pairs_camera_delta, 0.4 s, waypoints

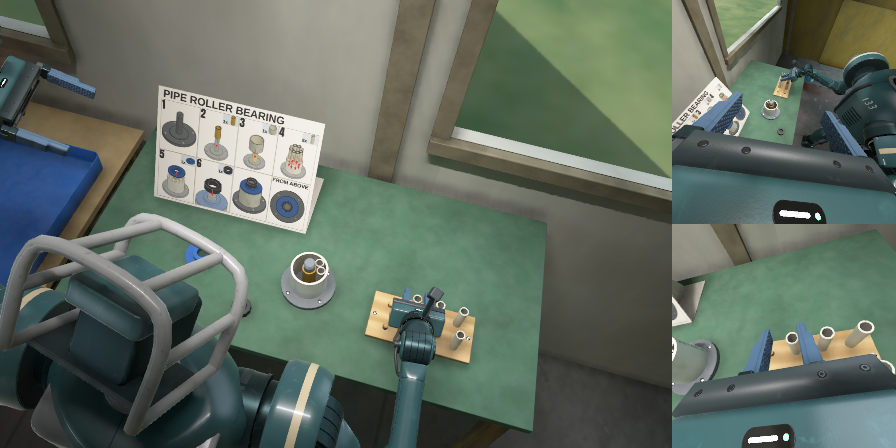R 182 162 1284, 13 -36 92, 97 22 -6, 34. L -422 -169 919, 88 33 33, -14 86 -49, 110. Base. Camera 1262, 7 -55 -83

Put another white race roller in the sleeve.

R: position x=+7 y=+5 z=+4 rotation rx=-0.2 ry=+1.6 rz=+2.3 | L: position x=+0 y=+0 z=+0 | base forward=+0 left=+0 turn_left=+0.0
